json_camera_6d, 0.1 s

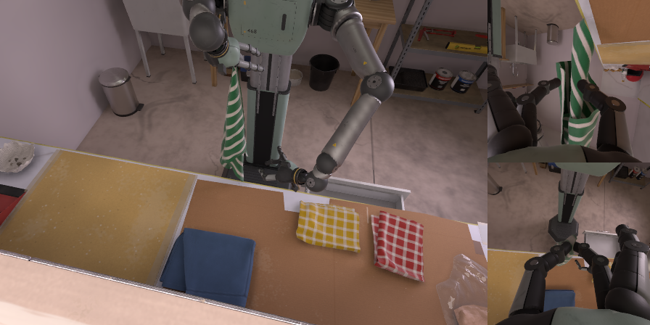R -36 -287 886, 19 -3 98, 98 -5 -19, 0, tips 0 -4 144, 23 78 145, 0 7 149, -23 87 141. L 86 18 1202, -70 -20 68, -63 62 -47, 26, tips 0 23 145, 23 -103 129, 0 -20 147, -23 -98 133. Base. Camera 1979, 1 -61 -79
{"right": {"position": [-0.036, -0.287, 0.886], "rotation": [-0.053, -0.998, -0.016, 0.981, -0.049, -0.188], "gripper": 0.000, "thumb": [0.000, -0.004, 0.144], "index": [0.023, 0.078, 0.145], "middle": [0.000, 0.007, 0.149], "ring": [-0.023, 0.087, 0.141]}, "left": {"position": [0.086, 0.018, 1.202], "rotation": [0.331, 0.761, 0.558, -0.631, 0.619, -0.468], "gripper": 0.026, "thumb": [0.000, 0.023, 0.145], "index": [0.023, -0.103, 0.129], "middle": [0.000, -0.020, 0.147], "ring": [-0.023, -0.098, 0.133]}, "base": [0.000, 0.000, 0.000]}

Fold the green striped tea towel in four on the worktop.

{"right": {"position": [-0.036, -0.287, 0.886], "rotation": [-0.054, -0.998, -0.016, 0.981, -0.050, -0.187], "gripper": 0.000, "thumb": [0.000, 0.018, 0.130], "index": [0.023, 0.078, 0.145], "middle": [0.000, -0.033, 0.121], "ring": [-0.023, 0.088, 0.140]}, "left": {"position": [0.079, 0.009, 1.212], "rotation": [0.282, 0.752, 0.596, -0.641, 0.610, -0.466], "gripper": 0.026, "thumb": [0.000, 0.023, 0.145], "index": [0.023, -0.102, 0.129], "middle": [0.000, -0.021, 0.147], "ring": [-0.023, -0.101, 0.130]}, "base": [0.000, 0.000, 0.000]}
